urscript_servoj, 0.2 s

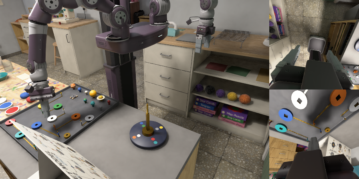R joints 105 52 26 82 64 23 52, 21 -637 116, 30 -23 -92, 61 80 0, 0. L joints -12 19 21 111 0 30 12, 395 118 283, 0 0 -100, 0 -100 0, 94. Torso joints 828. Base. Camera 784 -838 621, -60 62 -51, 74 67 -6
servoj([1.8344, 0.9065, 0.4584, 1.4394, 1.1182, 0.4040, 0.9013]) # right
rq_move(255) # right
servoj([-0.2027, 0.3234, 0.3581, 1.9371, 0.0007, 0.5239, 0.2021]) # left
rq_move(0) # left
set_torso([0.828])
set_base([0.000, 0.000, 0.0000])

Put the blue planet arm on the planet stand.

servoj([1.8547, 0.9124, 0.4518, 1.4356, 1.1260, 0.3960, 0.9269]) # right
rq_move(154) # right
servoj([-0.2030, 0.3226, 0.3583, 1.9380, 0.0006, 0.5235, 0.2024]) # left
set_base([0.000, 0.000, -0.0003])
